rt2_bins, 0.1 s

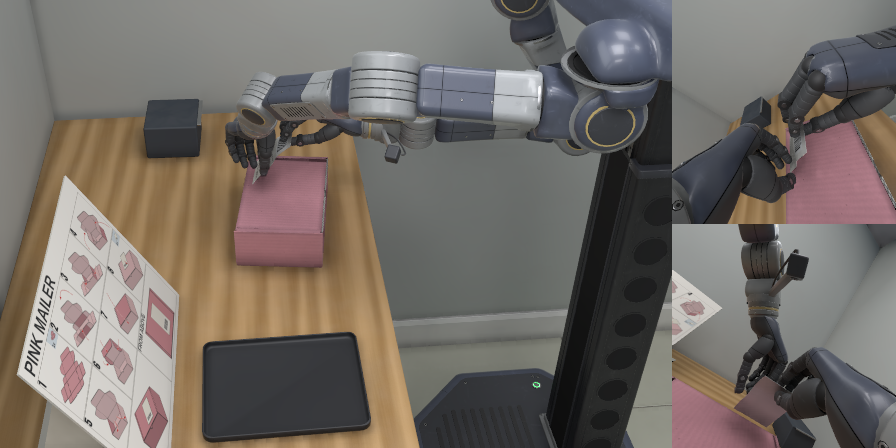R 493 -177 172, 82 -10 -57, 56 -7 82, 0, tips 16 42 124, 21 55 125, 4 55 125, -12 52 122, -27 53 109. L 546 -146 138, -2 -3 -100, -22 98 -3, 13, tips 15 -33 124, 21 -61 125, 4 -61 125, -13 -61 122, -27 -63 109. Base. Camera 558 1268 1080, -8 -79 -61, -99 10 1

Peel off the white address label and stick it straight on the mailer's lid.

0 127 131 119 128 129 127 254 128 128 128 128 127 128 128 128 128 128 128 128 128 128 128 127 126 125 128 128 128 222 128 128 128 128 128 128 128 128 128 128 128 128 128 128 128 128 128 128
